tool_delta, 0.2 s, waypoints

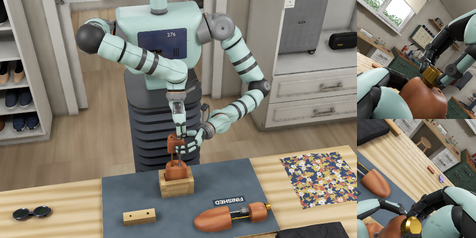R -7 871 1018, -2 99 11, 4 11 -99, 19, tips 11 24 104, 22 55 105, 6 58 105. L -21 921 1022, -99 4 -16, -16 5 99, 50, tips 13 -9 104, 18 -71 106, 4 -71 105. Base. Camera 1153, -1 62 78, 100 1 0

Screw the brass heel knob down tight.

R501499499499507551485t504523491i497489496m499488495 L500500500500500500485t501486499i500509499m499507499 B500500500
